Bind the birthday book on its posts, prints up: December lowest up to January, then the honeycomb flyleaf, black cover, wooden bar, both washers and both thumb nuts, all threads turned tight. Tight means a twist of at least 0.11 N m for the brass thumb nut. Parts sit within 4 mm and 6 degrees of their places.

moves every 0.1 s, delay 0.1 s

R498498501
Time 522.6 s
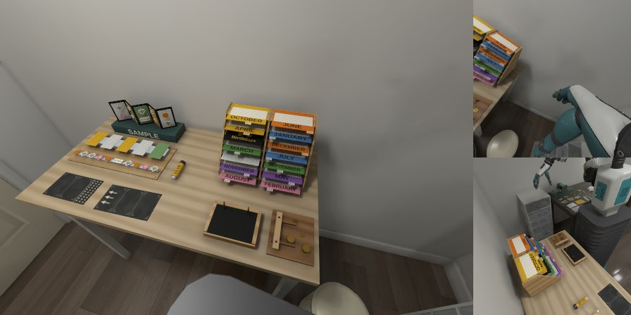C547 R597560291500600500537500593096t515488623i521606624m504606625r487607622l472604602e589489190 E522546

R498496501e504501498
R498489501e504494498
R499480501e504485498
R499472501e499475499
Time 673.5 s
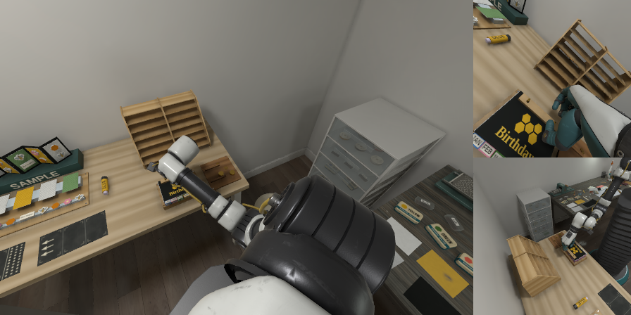C548 R444657372500600499436501576012t518528607i518567608m506544574r490540566l479539559e515628300 E445548

R522498508500480500500
R522498508500480501500
R522498508500480501500
R522498508500480501500
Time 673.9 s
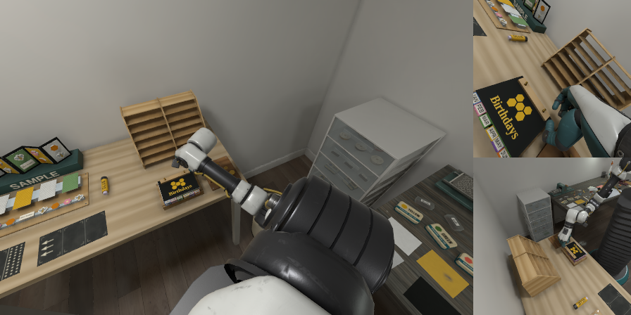C548 R452657376500600499417501556012t518528607i518567608m506544574r490540566l479539559e530623310 E445548

R522498508500480500500
R522499508500480500500
R522499509500480500500
R522500509500480501500
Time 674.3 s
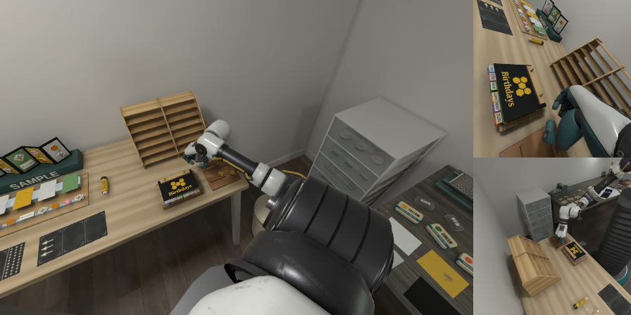C548 R462657380501600500404501528012t518528607i518567608m506544574r490540566l479539559e542614319 E445548

R522500509500481501500
R523502508500481500500
R522503508500480500500
R522505508500480500500
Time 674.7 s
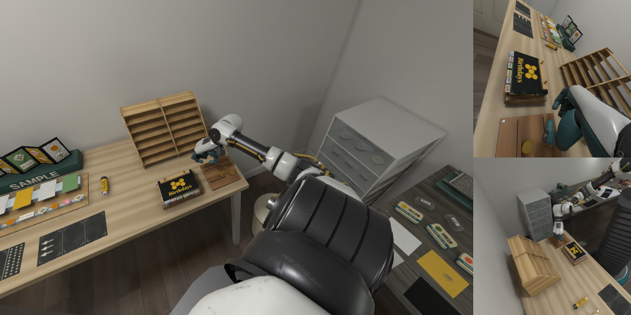C548 R470659383500600500400500505012t518528607i518567608m506544574r490540566l479539559e547606325 E445548

R521506508500480500500
R521508509500480500500
R520509508500481500500
R519511507500482500500
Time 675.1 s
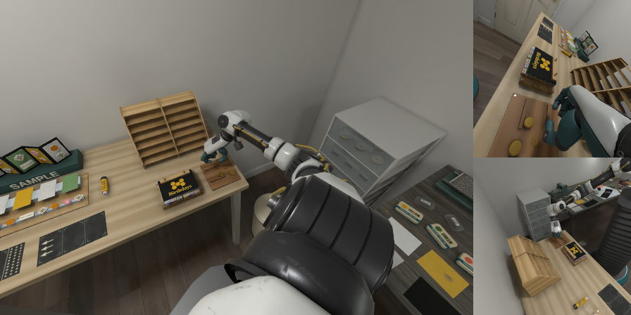C548 R478662387500600500402500478012t518528607i518567608m506544574r490540566l479539559e544603329 E445548

R517512506500483500500
R515517505500485499500
R514524505500487499500
R510523502500491499500
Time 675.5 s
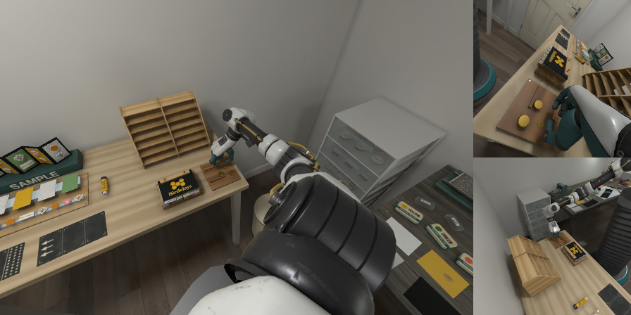C548 R485670390500600499409500458012t518528607i518567608m506544574r490540566l479539559e534603331 E445548

R505512500500495500500
hold
hold
hold
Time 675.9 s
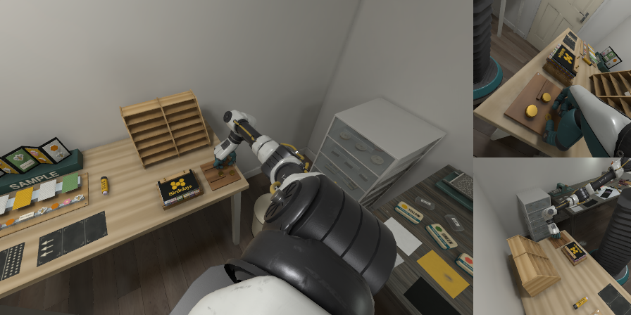C548 R486673390500600499411500454012t518528607i518567608m506544574r490540566l479539559e530603332 E445548

hold
R500503498501500500500
R500508498
R500509498
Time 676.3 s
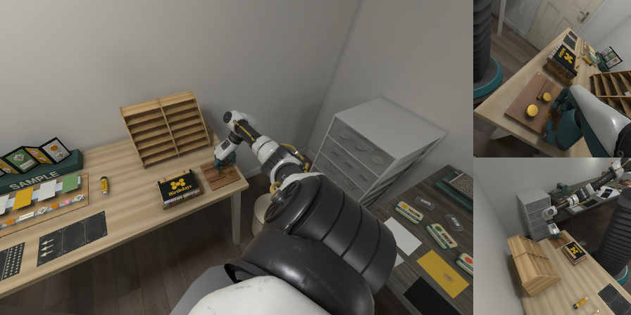C548 R486675390500600500411500454012t518528607i518567608m506544574r490540566l479539559e529604332 E445548

R500504498
hold
R501499498
R501499498
hold
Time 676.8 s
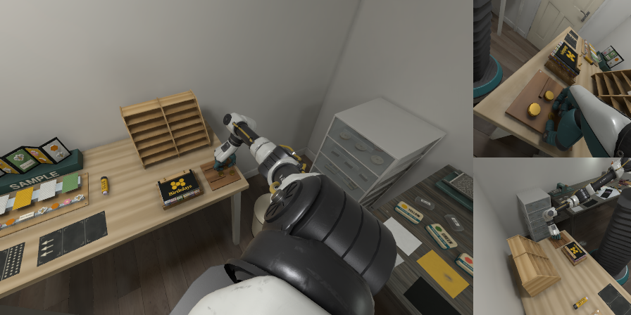C548 R486676390500600500411500454012t518528607i518566608m506544574r490540566l479539559e528604332 E445548

hold
Rt500505500i500495500
hold
Ri500495500
Ri501495500
Ri501495500
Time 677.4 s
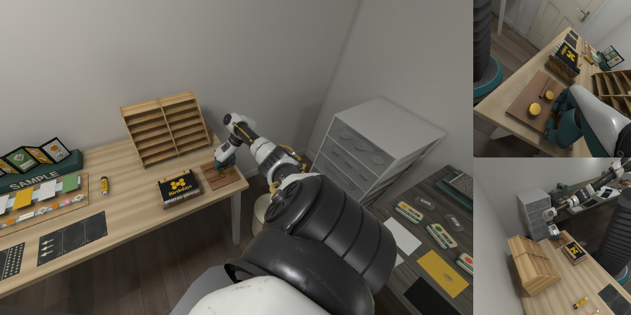C548 R486677390500600500411500454005t518532607i518562608m506544574r490540566l479539559e528604332 E445548

R500499498t500498499i501495500
Ri499500500
Rt500502499i500499499m500500499r500500499
Rt500504499i500497499m500500497r500500497l500500497
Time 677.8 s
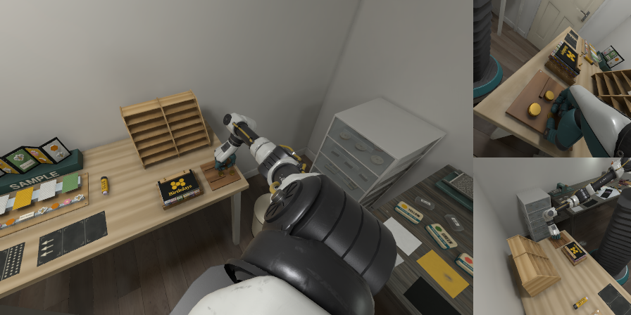C548 R486677390500600500411500454004t517531606i518558607m506544574r490540566l479539559e528604332 E445548

Rl501500497
Rm500500497r500500497
Rm500500497r500500497l501501498
Rm500500497l500500498
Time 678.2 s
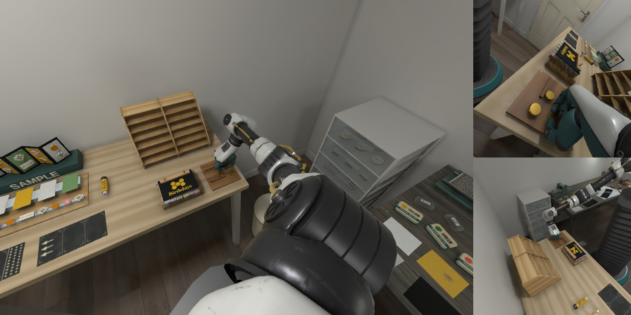C548 R486677390500600500411500454003t517533607i518558608m506544570r490540562l479540556e528604332 E445548

Rm500500497r500500497l500500498
Ri501496498m500500497l500500498
hold
Rm500501497r499501498l500501498
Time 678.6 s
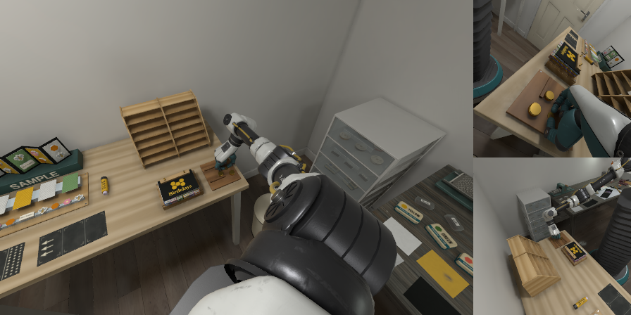C548 R486677390500600500411500454003t518533607i519558608m506544566r491540559l479540554e528604332 E445548

R500498498
R500497498
R499495498t500503498r500502499l500501500
R499490498
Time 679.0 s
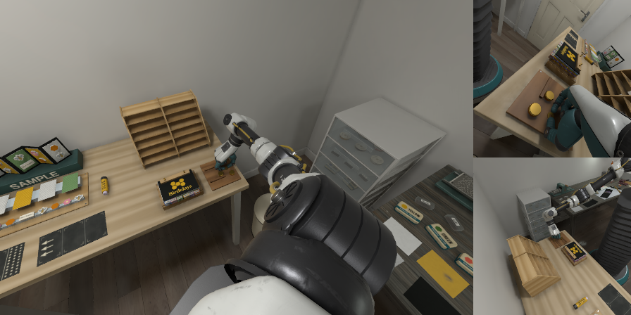C548 R486676390500600500411500454003t518533607i519558608m506545564r490541558l478541552e529604332 E445548

R498482498
R493467496501500500500
R486456492
R477459488
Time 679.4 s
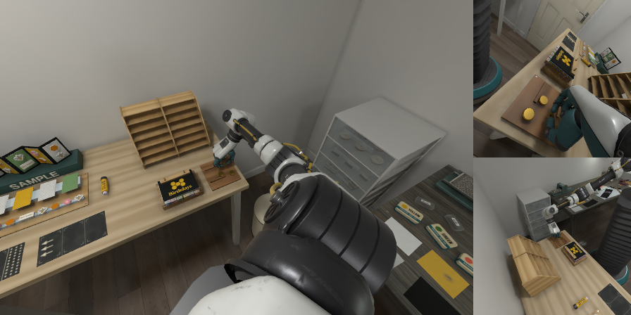C548 R484666389500600501411501454003t518533607i519558608m506545564r490543557l478541552e536603331 E445548

R469470485
R460481482
R453486479
R451491478
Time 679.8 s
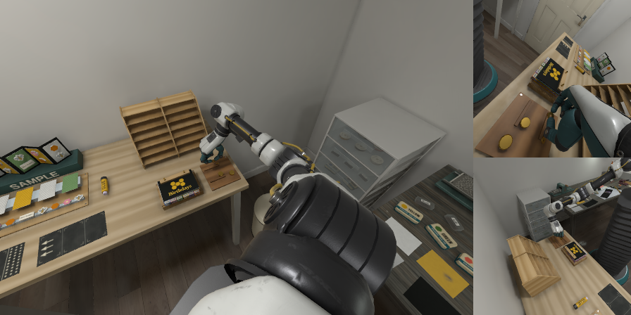C548 R469657383500600501411501454003t518533607i519558608m506545564r490543557l478541552e532606330 E445548

R452495479
R455497480
R457498480
R460498481
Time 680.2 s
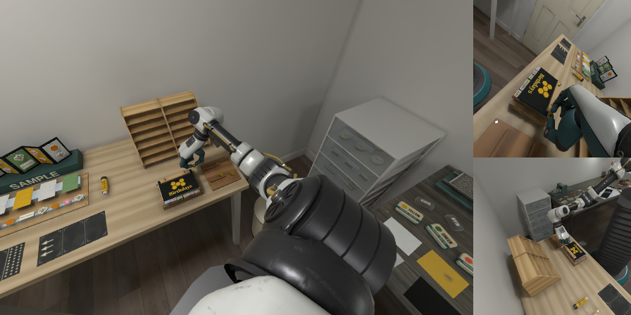C548 R451656375500600500411500454003t518533607i519558608m506545564r490543557l478541552e519612326 E445548

R461498482500499500500
R462498483
R463498482
R464498483
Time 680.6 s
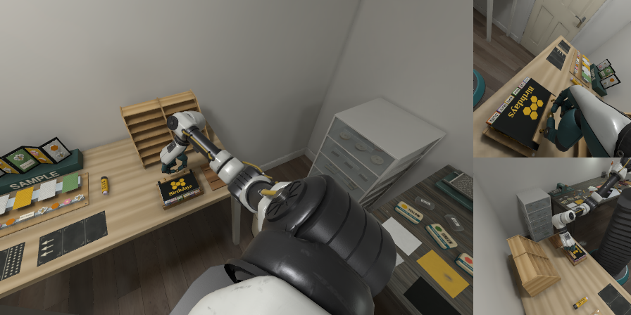C548 R436656369500600500411500454003t518533607i519558608m506545564r490543557l478541552e505614321 E445548

R468498484
R479498489
hold
R500498499
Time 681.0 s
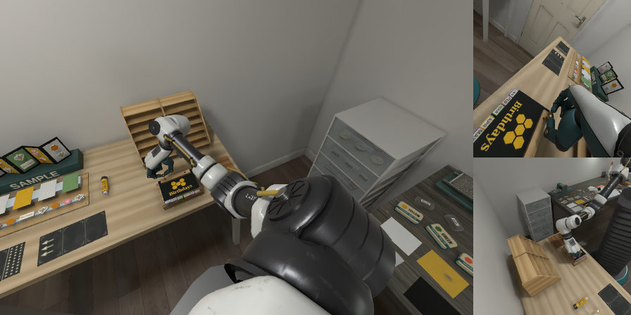C548 R427656365501600500411501454003t518533607i519558608m506545564r490543557l478541552e497614318 E445548

hold
R500498499
R500500498
R500502499
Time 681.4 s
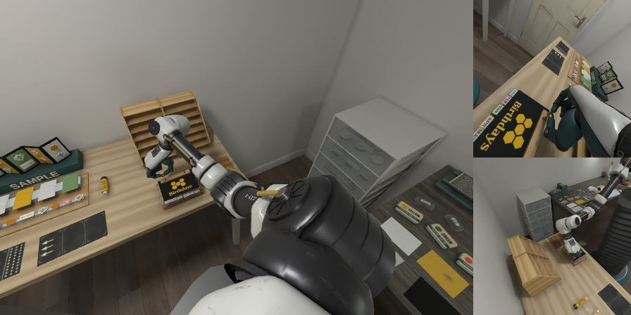C548 R427656365500600500411500454003t518533607i519558608m506545564r490543557l478541552e497614318 E445548

R501504499
R500504500
R500504499
R500504499
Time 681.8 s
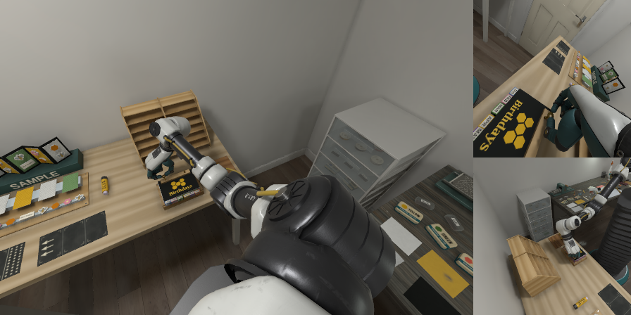C548 R427658365500600500411500454003t518533607i519558608m506545564r490543557l478541552e497614318 E445548

R501504499
R501505498
R500504498
R500504498
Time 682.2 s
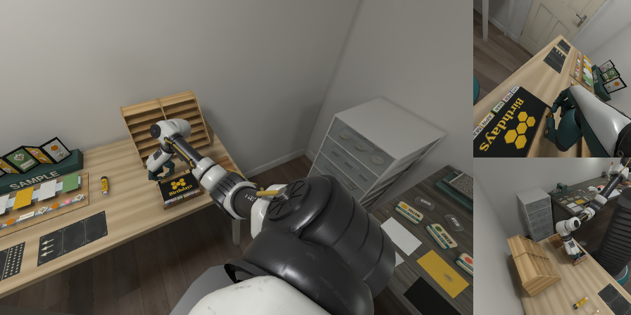C548 R427661365500600500411500454003t518533607i519558608m506545564r490543557l478541552e497614317 E445548

R500504499
R500504499
R500503499
hold
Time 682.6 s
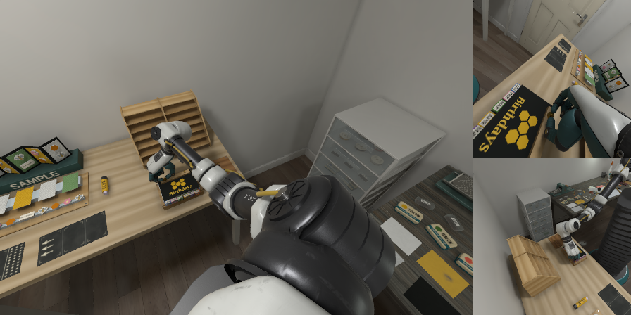C548 R427663365500600500411500454003t518533607i519558608m506545564r490543557l478541552e496614317 E445548

hold
hold
Rt500502499i500498499
Rt501500500i500499500
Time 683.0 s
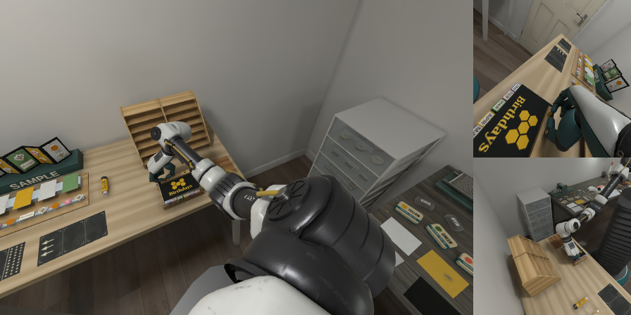C548 R427663365500600500411500454003t518533607i519558608m506545564r490543557l478541552e496614317 E445548

Rt500498500i500502500
Rt500495500i500505500
Rt499494500i499509500m500499502r500500502l500500502
Rt500497500i499508500m500499505r500498504l501498503
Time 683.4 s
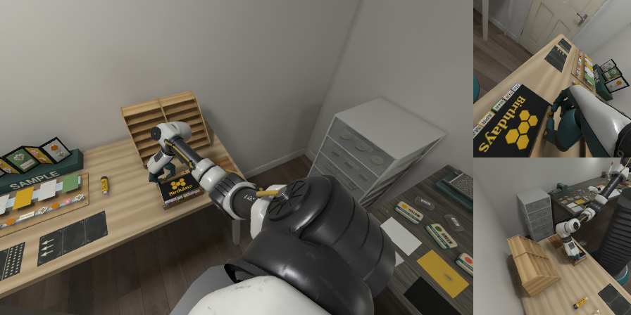C548 R427663365500600500411500454010t518529607i518563607m506544565r490543558l478542553e496614317 E445548

Rt500499500i499507500m500499507r500500504l500499503
Ri499504500m500500506r500498506l501498503
R500497498m500500505l501498503
R500494498l501499503
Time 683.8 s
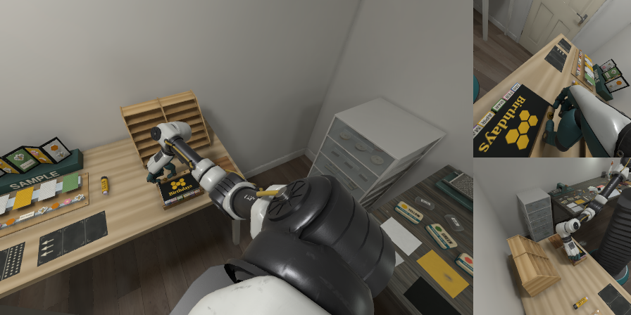C548 R427663365500600500411500454014t518528607i517569607m506544572r490540564l479539557e496614317 E445548

R501487498i500498501r500500502
R501478499i500497501
R506478502500501500500i500497500l500500501
R515486508500502500500
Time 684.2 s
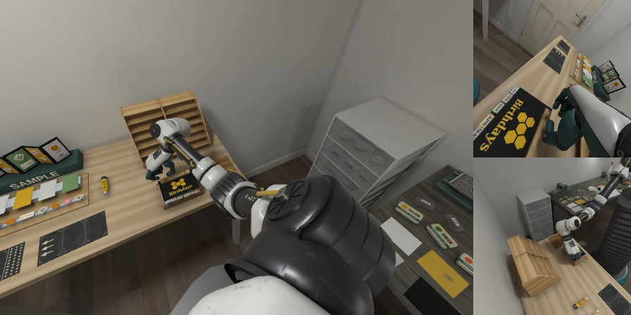C548 R428657366500600501411500454013t518528607i517567608m506543574r490540566l479539559e498614318 E445548

R529495516500504500500
R541498525500506500500
R549498529500508501500
R551498530500508501500
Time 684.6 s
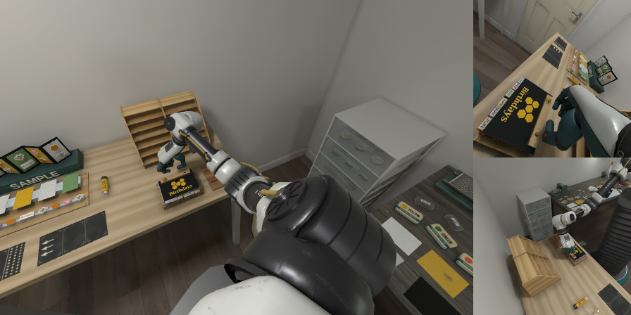C548 R442656374500600500408500461012t518528607i517566608m506543574r490540566l479539559e511613324 E445548

R551500530500508500500
R549503530500508500500
R548509528500507500500
R546514527500507500500
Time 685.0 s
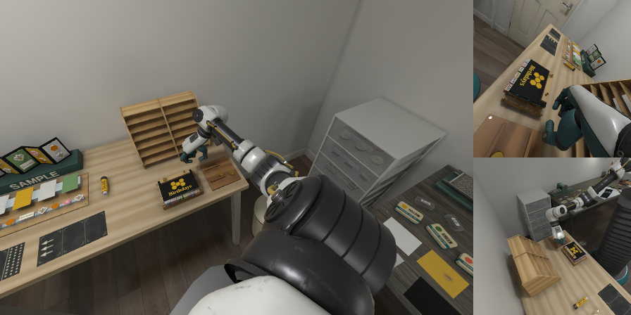C548 R461658387500600500404500471012t518528607i517566608m506543574r490540566l479539559e526607329 E445548

R541518524500506500500
R531520518500505500500
R522524512501503500500
R514528507501502499500
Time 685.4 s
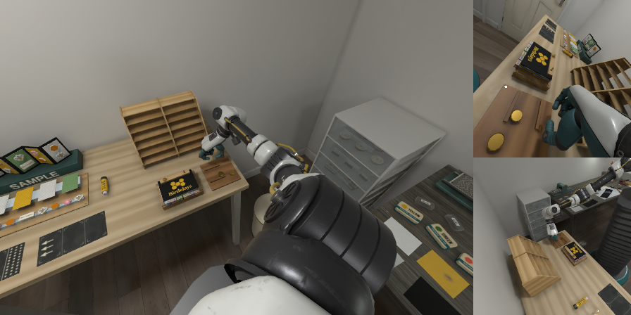C548 R475667395499600500403499477012t518528607i517566608m506543574r490540566l479539559e529604331 E445548

R508524503
R503512500500501500500
R501502499
hold
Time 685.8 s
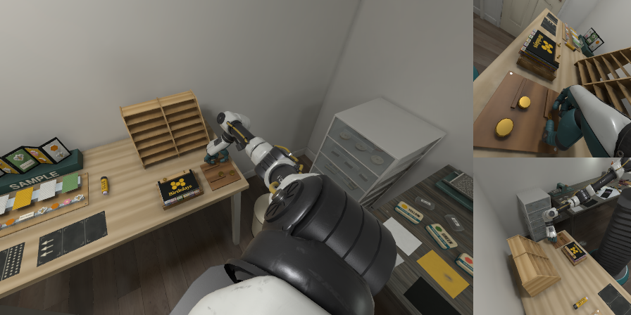C548 R477673396500600500402500479012t518528607i517566608m506543574r490540566l479539559e526605332 E445548

hold
hold
hold
R499502499
R498507499
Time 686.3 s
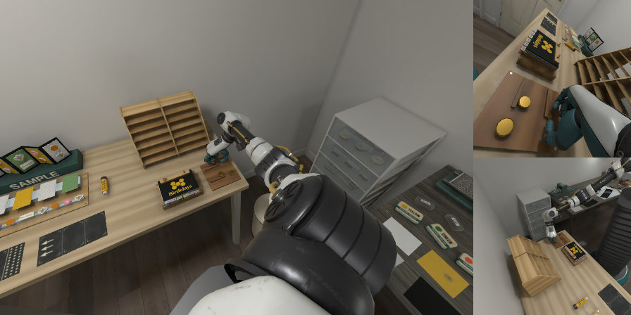C548 R477674396500600500402500479012t518528607i517566608m506543574r490540566l479539559e526605332 E445548

R498507499500500499500
R499504498
hold
R501499498
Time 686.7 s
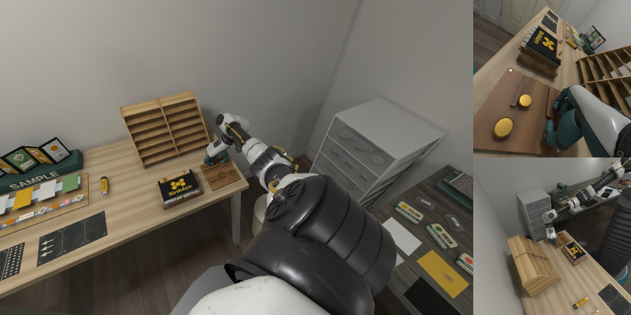C548 R477677396500600500402500479012t518528607i517566607m506543574r490540566l479539559e523605332 E445548

hold
hold
Rt500504500i501495501
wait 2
Rt500502500i500495500
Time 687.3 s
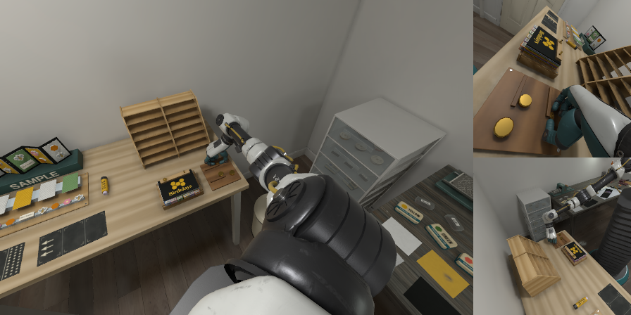C548 R476676397500600500402500479007t518531607i518562608m506543574r490540566l479539559e522604332 E445548

Rt500502500i500495500
Rt500502500i500495500
Rt500500499i500499499
Rt500502498i500497498m500500498r500500498l500501499
